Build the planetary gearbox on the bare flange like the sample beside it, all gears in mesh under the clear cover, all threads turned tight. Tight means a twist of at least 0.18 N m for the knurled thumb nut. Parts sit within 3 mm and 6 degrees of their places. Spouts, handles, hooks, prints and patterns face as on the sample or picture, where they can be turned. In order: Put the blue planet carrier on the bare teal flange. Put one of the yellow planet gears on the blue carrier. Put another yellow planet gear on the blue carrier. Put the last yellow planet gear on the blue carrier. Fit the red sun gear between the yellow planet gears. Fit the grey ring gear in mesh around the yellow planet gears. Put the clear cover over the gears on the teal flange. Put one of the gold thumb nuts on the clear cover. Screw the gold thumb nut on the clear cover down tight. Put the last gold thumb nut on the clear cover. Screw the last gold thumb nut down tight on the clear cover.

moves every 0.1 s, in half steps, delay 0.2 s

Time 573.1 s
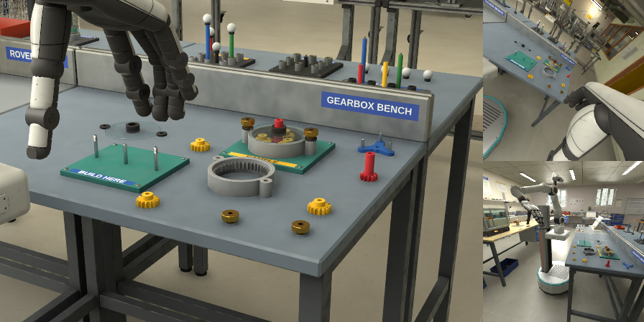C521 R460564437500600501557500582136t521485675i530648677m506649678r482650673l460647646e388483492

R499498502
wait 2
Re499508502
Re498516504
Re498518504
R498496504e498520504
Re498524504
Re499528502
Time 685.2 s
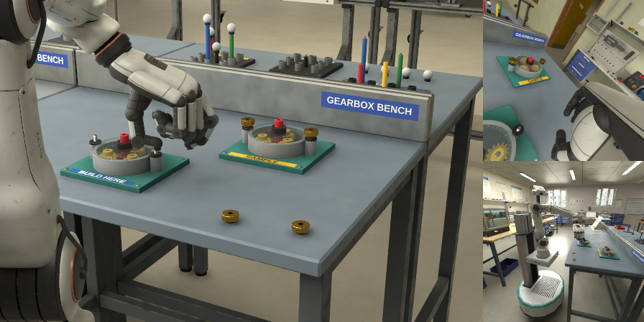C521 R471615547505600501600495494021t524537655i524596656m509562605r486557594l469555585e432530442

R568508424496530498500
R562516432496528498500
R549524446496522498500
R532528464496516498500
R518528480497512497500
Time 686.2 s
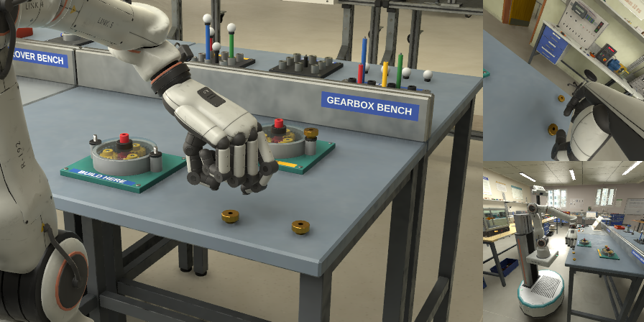C521 R494622521504600498591495458021t524537655i524596656m509562605r486557594l469555585e427531437

R502538501498498499500
R502548501
R500550500
R501544498
R501528498
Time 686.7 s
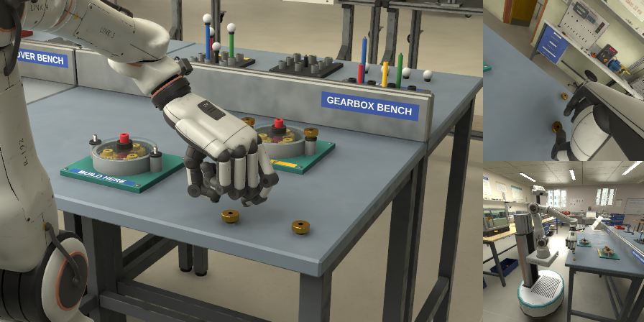C521 R494629521505600497591494459021t524537655i524596656m509562605r486557594l469555585e428531440

R501514498
hold
Rt501500500
hold
Rt501503500i500497500
Rt501505500i501495500
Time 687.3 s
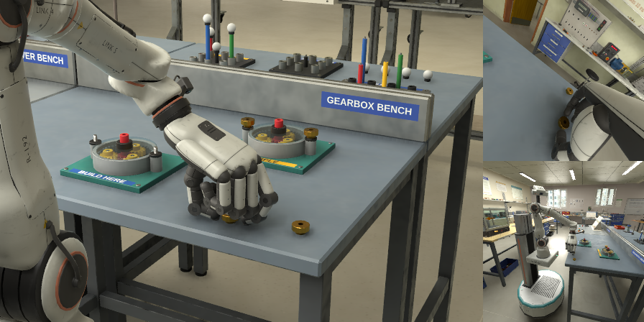C521 R494636521505600497591495459020t523537654i524596656m509562605r486557594l469555585e429530442

hold
Ri501495500
Ri500495500
Rt500502500i500495500
Rt500500499i500498499l501500499
Rt500505498i501495497m500500496r500501497l501501497
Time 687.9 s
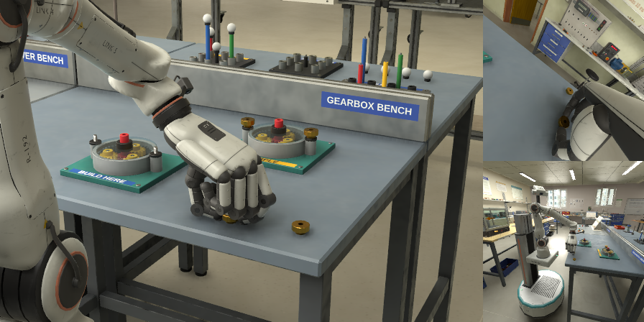C521 R494636521505600497591495459013t524542654i525590657m509562605r486557594l469555585e429530442

Rt501509496i502491495m500499495r500500496l501501496
Rt501510496i502490495r500500496l501501496
R500500500t502512497i502489496m500500495r500500496l501501496
Rt501511497m500500495r500500496l501501497
R500500500r500500496l500501497
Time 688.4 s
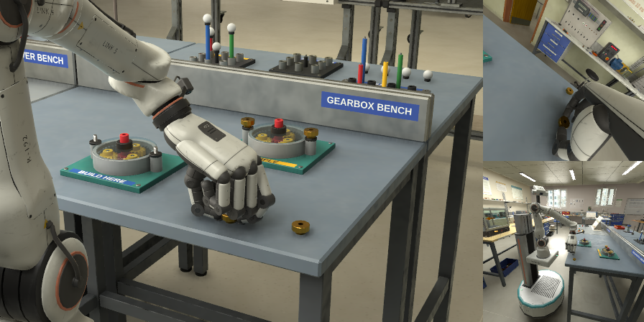C521 R494636521505600497591495459010t524543653i525587656m509561601r486557590l470556581e429530442

R501502498m500500496r499501496l500500497
Rm500500496r499501496l500501497
hold
Rm500501497r500501497l500501497
hold
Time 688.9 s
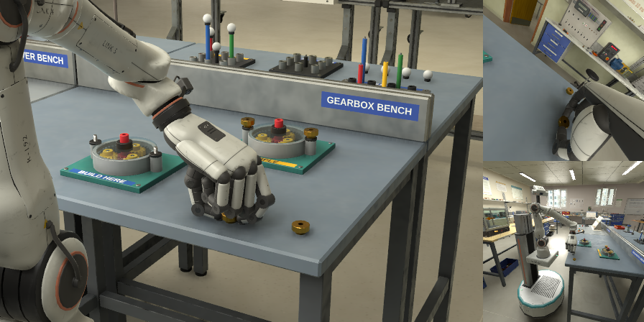C521 R494636521505600497591495459010t524543654i525587656m509561594r486558584l470558576e429530442

R501500498
Ri502489495m500502498r499502498l500501499
hold
hold
R500486500
R500470500
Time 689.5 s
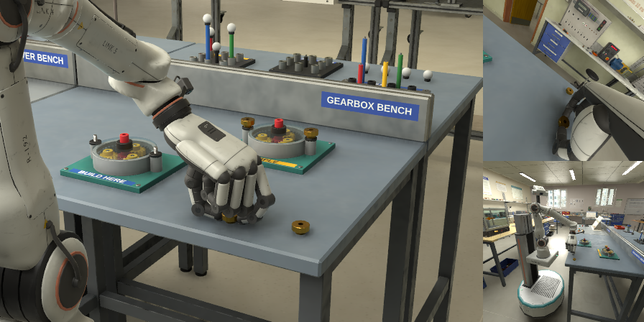C521 R494636521505600497591495459011t524543654i525587656m509564589r485560580l469560572e429530442

R497448501501494498500
R493432506500486500500
R478426519500474500500
R464428536500466500500
R448448551500464500500
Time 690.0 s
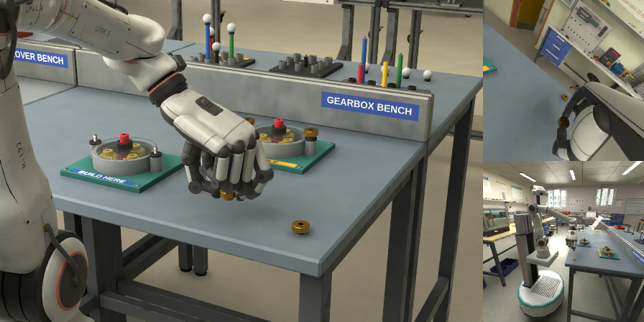C521 R493624522505600498594494466011t524543654i525587656m509564589r485560580l469560572e427531436

R438468562500462500500
R432486566499462502500
R431496568501462503500
R433500568501462503500
R431500569503460503500
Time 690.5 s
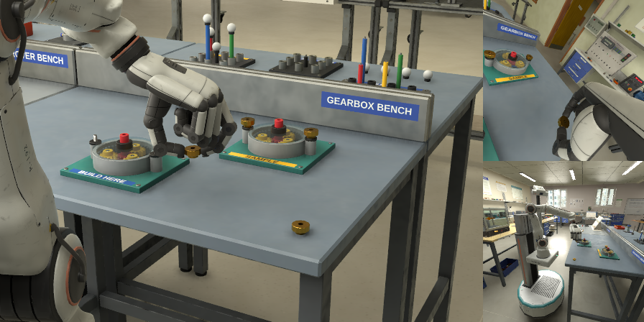C521 R477613538507600498600493501011t524543654i525587656m509564589r485560580l469560572e430532431

R431502568503460503500
R431500568504460502500
R431500569504462502500
R431500568501462503500
R431500568501460503500
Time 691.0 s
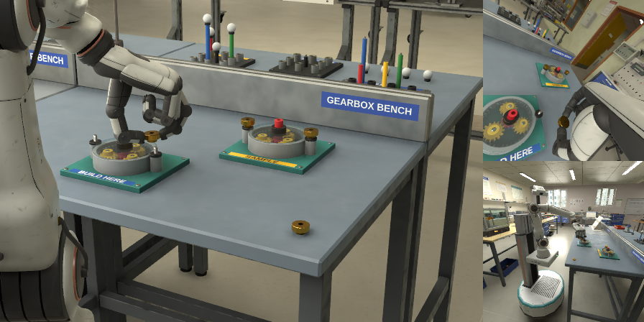C521 R458613557507600501593494537011t524543654i526587656m509564589r485560580l469560572e433531437

R431500568503460503500
R431502569503462503500
R431504568503462503500
R437510561503464503500
R446514555503468503500
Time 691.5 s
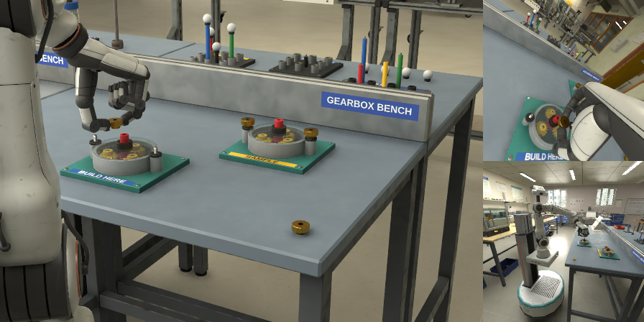C521 R439614576506600502574495567011t524543654i526587656m509564589r485560580l469560572e433530447

R462520540504476502500
R477522522504482502500
R490514508
R499504502503498503500
hold
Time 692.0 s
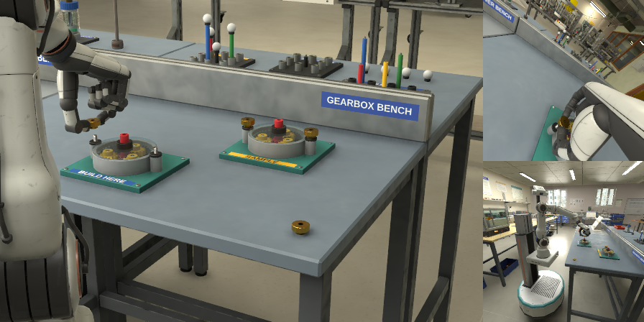C521 R427618587505600503556495583011t524543654i526587656m509564589r485560580l469560572e432530456

hold
R501502498
R503506497
R504506495
R504506495
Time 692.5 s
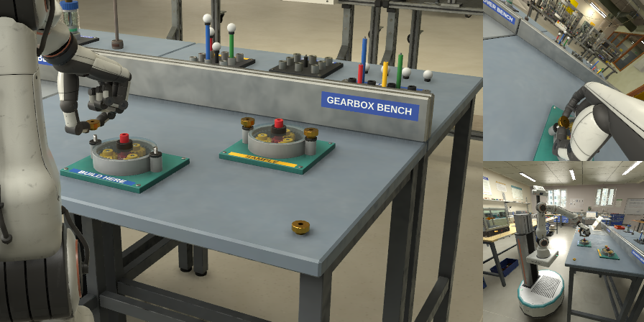C521 R427619587503600504555495583011t524543654i526587656m509564589r485560580l469560572e432530455

R503506497
R501508498
R501508498t502511496r500502499
R501506498
R501506498
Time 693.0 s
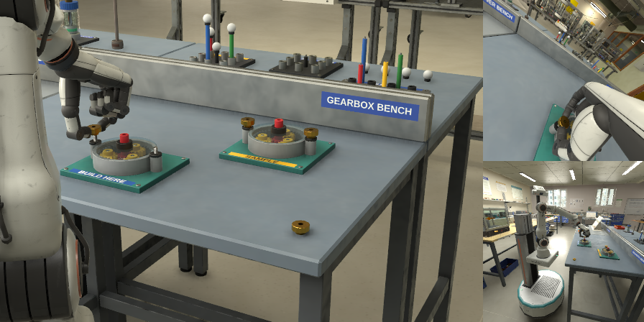C521 R428622587503600504556495583011t524543654i526587656m509564589r485560579l469560572e432530456

R501508498
R501498498
hold
hold
hold
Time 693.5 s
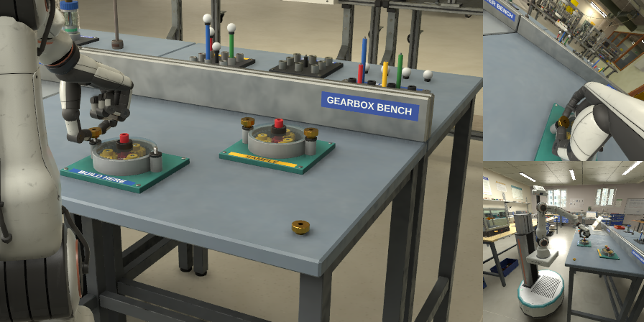C521 R428622587503600504556495583011t525543654i526587656m509564589r486561579l469560572e431530456

hold
hold
hold
R500500496
R500504496
R501506498
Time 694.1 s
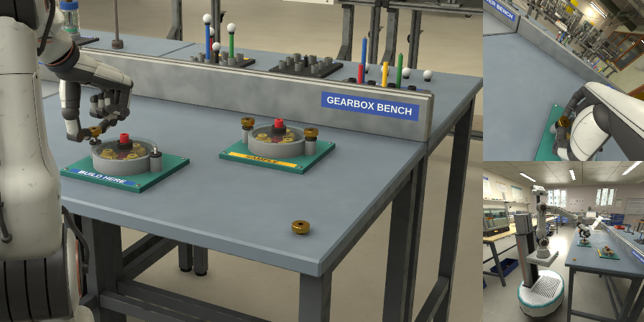C521 R428622587503600504556495583011t525543654i526588656m509564589r486561579l469560572e431530456

R501508498
R500506496
R501498498
R501498498
hold
hold
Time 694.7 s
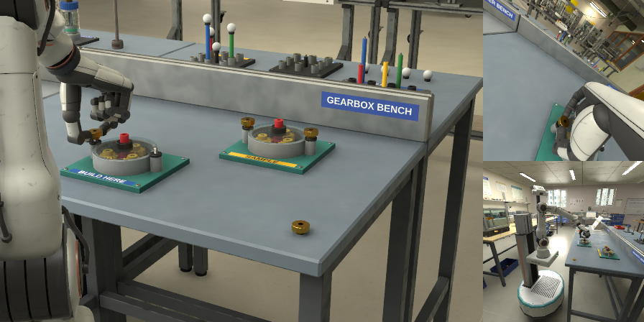C521 R428624587503600504556495583011t525544654i525588656m509564589r486561579l469560572e431530456

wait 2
R499498497t501509497
R499500497t501504499i501494498
Rt500499500i500499500
Ri500501500
R499498497t500498500i500501500
R500494496t500498500i500502500
R502490496t500497500i500502499
R501488498t499491501i499509499m500498507r500499502l500500503
R501488498t495487509i496516506m500497510r500497509l501497507
R501488498t495486516i496518517m500498511r500498506l502495506
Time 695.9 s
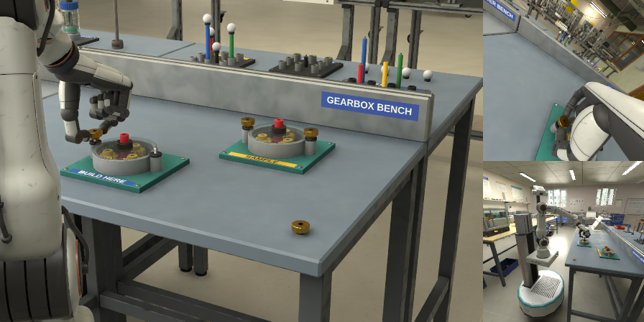C521 R428622587503600504556495583017t525540654i525592657m509564589r486561579l469560572e431530456

R503488499t498488519i498511519m500500509r500498509l501497507
R503488499t502491514i500503512r500499507l500501504
R501488498t501495506i500502505m499501504r500499506l500501504
R501488498t500498502
R501488498r500500501
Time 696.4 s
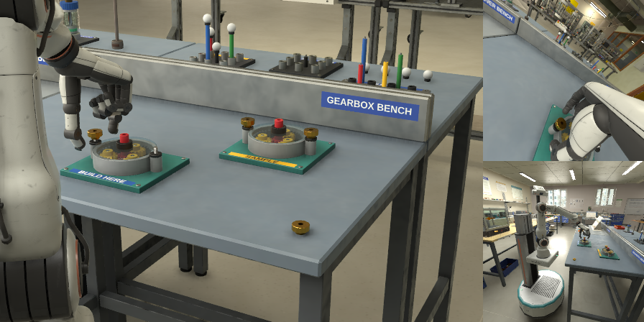C521 R428620587503600504556495583045t522520676i521612677m509562604r486558592l469556582e432530455

R501488498t500499500r500500501l501499501
R501490498l501499501
hold
hold
hold
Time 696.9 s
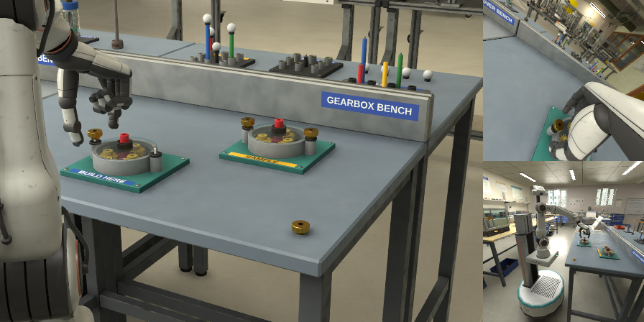C521 R428617587503600504556495583048t522519677i521614678m508562605r486557594l470555584e432530454

R508498510
R514500522
R516500527
R513500528502498501500
R500500529
R490498531
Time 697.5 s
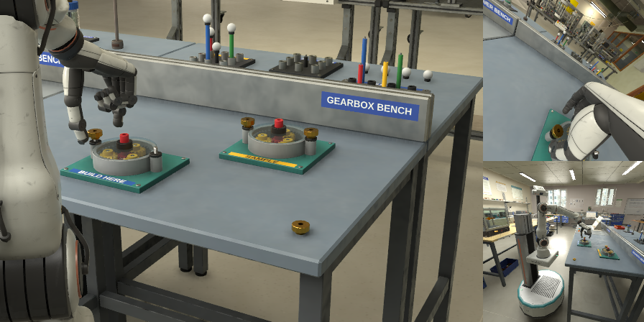C521 R430617591503600504556495583048t522519677i521614678m508562605r486557594l470555584e431530458

R495498535t500504500
R510498535t500506500
R525498527t499507500
R536498517t497507500
R540498499
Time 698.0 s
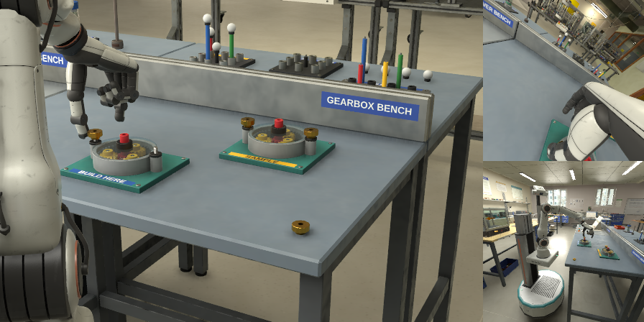C521 R429617600503600504555495583052t523515677i521614678m508562605r486557594l470555584e430531467

R539500483t493502499
R528500469t494499499
R513500462t496496500
R496498461t497494500
R483498466t499494500
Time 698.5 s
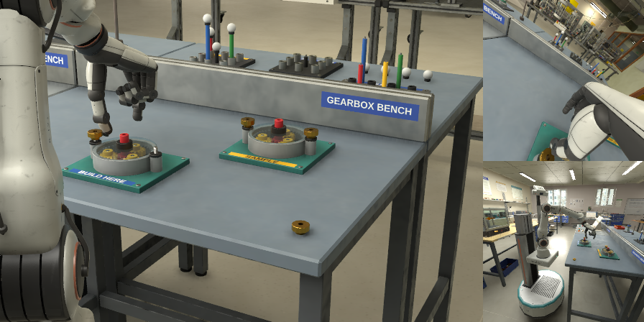C521 R438618600502600504555495583042t521525676i521614678m508562605r486557594l470555584e431530465

R471498476t501494500
R466500489t503495501
R464498506t504496501
R470498522t505499501
R483498532t505502500
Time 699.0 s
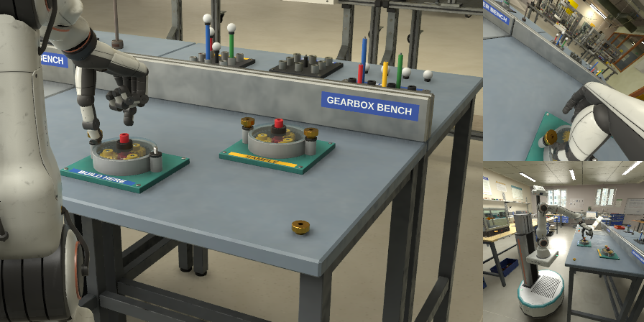C521 R433618592503600505555494583050t516517676i521614678m508562605r486557594l470555584e431530459

R499500537t504504500
R515498535t502506500
R529498527t500507500
R539498511
R540498494t496505499
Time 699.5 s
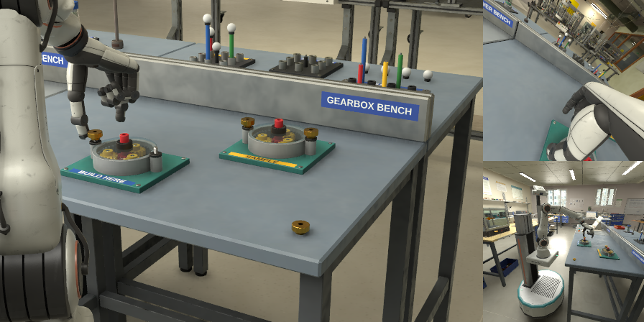C521 R430618600503600504555495583053t524514677i521614678m508562605r486557594l470555584e430531467

R536500479t492502499
R526500468t492498500
R509500460500500500500t494495500
R494500460t496493500
R477498468t499493500
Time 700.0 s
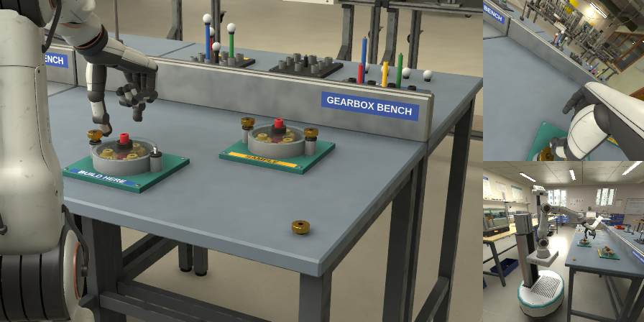C521 R439618599502600505555495583041t522526676i521614678m508562605r486557594l470555584e431530465

R467498480t501494501
R464498497t503495501
R466498511t505497501
R476498524t505500500
R487498534t505503500
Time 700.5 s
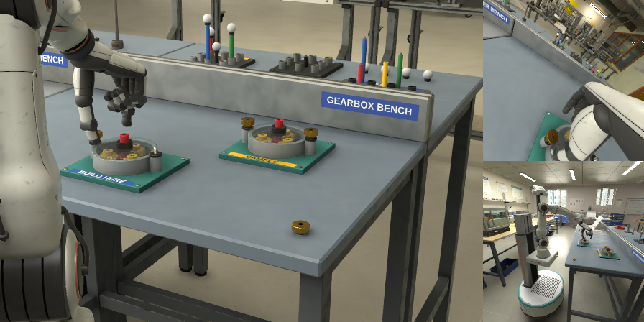C521 R433618593503600505555495583051t516516677i521614678m508562605r486557594l470555584e431530459

R505498537
R520498533t502506500
R533498520t500507500
R540498505t498506500
R538498489t494505499
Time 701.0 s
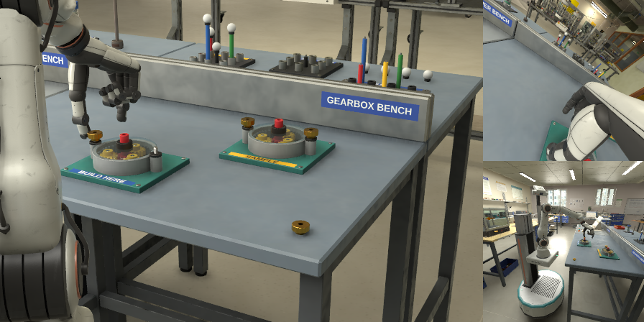C521 R430618601503600504555495583052t525515677i521614678m508562605r486557594l470555584e430531468

R534498474t492501499
R519498463t493498500
R506500459t495495500
R488500464t497493501
R474500470t499493500
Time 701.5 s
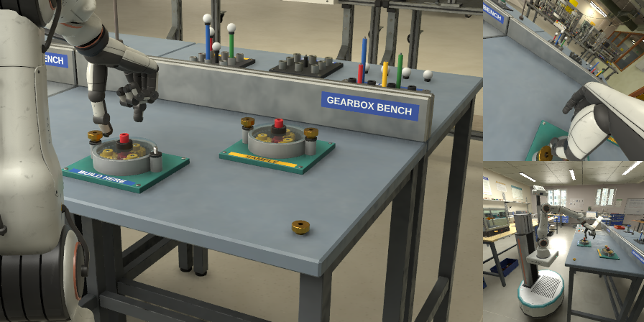C521 R439618598502600504555495583042t521525676i521614678m508562605r486557594l470555584e431530464

R465498484t501494500
R464498497t503496500
R479498503t505498501
R493498501t505501501
Rt504502500
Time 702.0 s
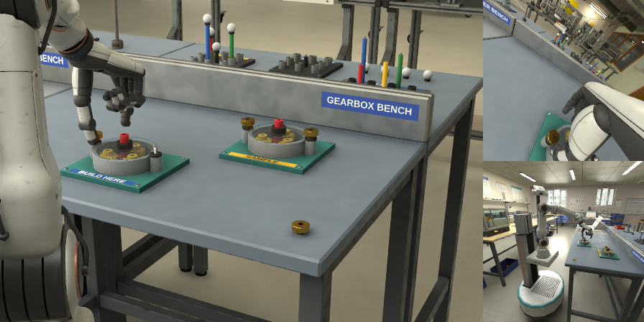C521 R432618593503600505555495583051t517516676i521614678m508562605r486557594l470555584e431530459

Rt503504500
R502498501
R493498510t501504500
R485498522t501505500
R490498531
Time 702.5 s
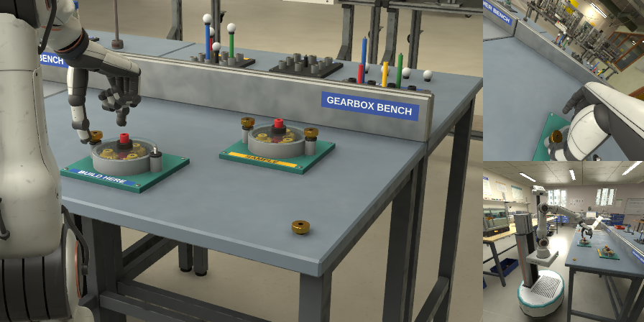C521 R431618593503600504555495583051t522515677i521614678m508562605r486557594l470555584e431530460

R503498532t500506500
R516498527
R527498519t498505500
R533498509
R534498498t496502499
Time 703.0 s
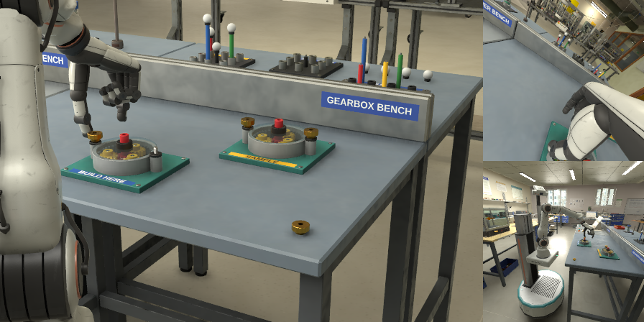C521 R431618601503600504555495583047t524520677i521614678m508562605r486557594l470555584e430531467

R533498486t495499499
R527498475t496497500
R515500467t496495500
R505500465t497494500
R492498465t499493500
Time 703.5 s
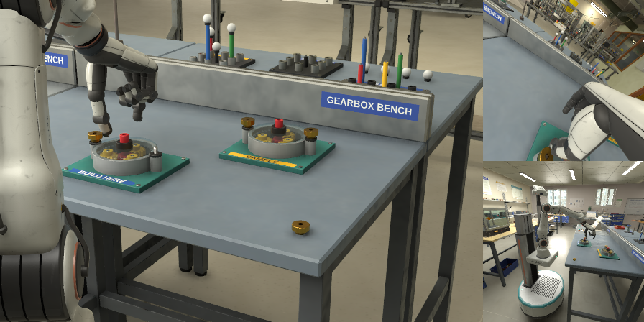C521 R439618599502600504555495583042t521525676i521614678m508562605r486557594l470555584e431531466

R480498471t501494500
R472498480t502495501
R469500490t503496501
R479498497t504498501
hold
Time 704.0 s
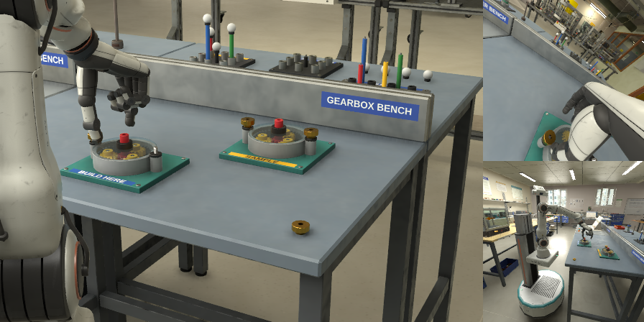C521 R434618592503600505555495583050t518516676i521614678m508562605r486557594l470555584e431530459

Rt502502500
Rt501503500
Rt501504500
R497498501
R494498504t501504500
R491498505t501505499
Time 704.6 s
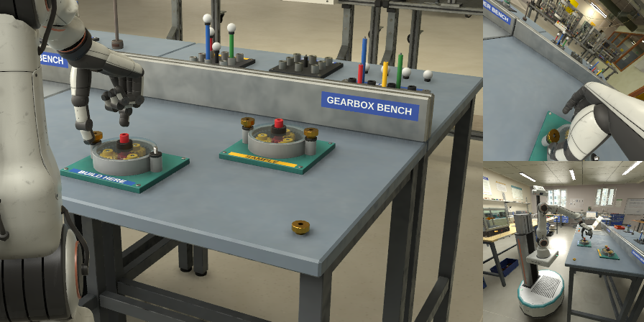C521 R432618592503600504555495583051t521516677i521614678m508562605r486557594l470555584e431530459

R490498507
R494498508t501505499
R496498509t501505500
R496498509t501506500
R496498509t501507500
